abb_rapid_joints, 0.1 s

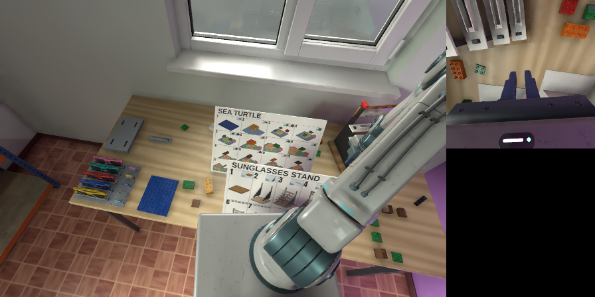R joints 49 44 4 112 -7 24 -133, 386 -340 143, 0 -1 -100, -100 -5 0, 14. Torso joints 596. Base. Head 0 57. Camera -7 150 870, 54 0 -84, 0 -100 0
MoveAbsJ [49.2,44.0,3.8,111.8,-6.9,23.9,-132.9], vmax, fine, tool0;
g_MoveTo 14.2;
Set_torso [595.6];
Set_base [0.0,0.0,0.0];
Set_head [-0.3,57.2];

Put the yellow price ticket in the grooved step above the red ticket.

MoveAbsJ [43.5,40.1,3.2,118.5,-6.1,21.7,-127.0], vmax, fine, tool0;
Set_base [-0.1,0.0,0.0];
Set_head [-0.4,57.2];
